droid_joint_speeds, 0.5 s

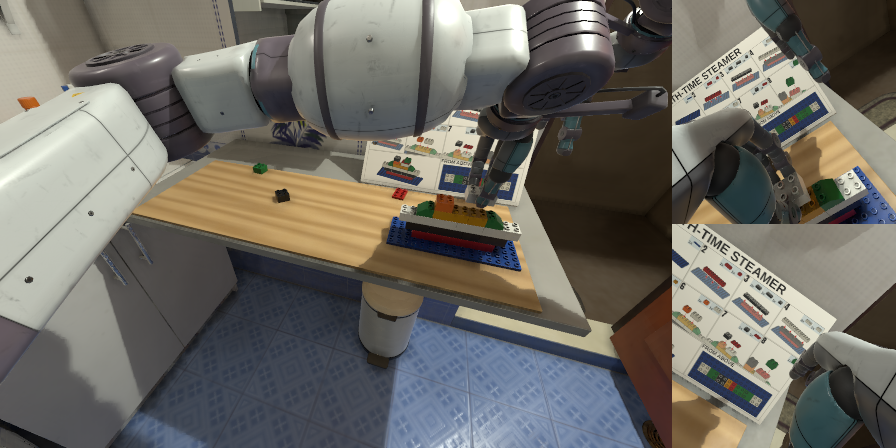R joints 150 53 -99 95 78 -75 50, 852 -297 212, 0 0 -100, 99 -10 0, 85, tips 21 -14 152, 22 130 152, 9 55 93. L joints 135 16 -83 105 60 -91 81, 724 -162 143, 5 0 -100, -99 11 -5, 25, tips 22 -33 153, 34 -78 155, 9 -78 154. Torso joints 274. Base. Head 11 38. Camera 264 17 386, 77 16 -61, 20 -98 0

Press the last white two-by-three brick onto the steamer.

[-0.01, 0.00, 0.00, 0.00, -0.01, 0.01, 0.00, 0.28, 0.000, 0.000, 0.000, 0.000, 0.000, 0.000, 0.000, 0.000, 0.000, -0.05, 0.01, -0.04, 0.01, -0.04, 0.06, 0.01, 0.92, 0.000, 0.000, 0.000, 0.000, 0.000, 0.000, 0.000, 0.000, 0.000, 0.006, 0.000, 0.000, 0.000, 0.00, 0.00]
